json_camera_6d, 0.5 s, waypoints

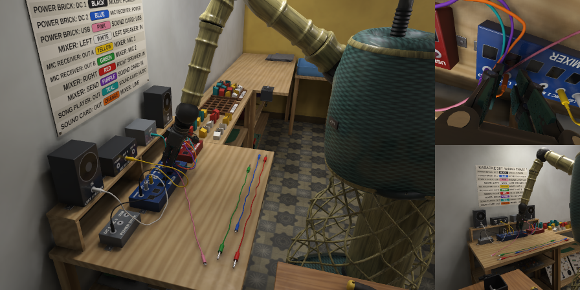R -200 54 1334, -37 77 52, -26 45 -85, 24. Base. Camera 762, 2 -89 -46
{"arm": {"position": [-0.200, 0.054, 1.334], "rotation": [0.890, 0.455, -0.031, -0.262, 0.453, -0.852], "gripper": 0.024}, "base": [0.000, 0.000, 0.000]}

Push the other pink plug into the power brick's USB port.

{"arm": {"position": [-0.142, -0.009, 1.253], "rotation": [0.885, 0.438, -0.160, -0.341, 0.375, -0.862], "gripper": 0.034}, "base": [0.000, 0.000, 0.000]}
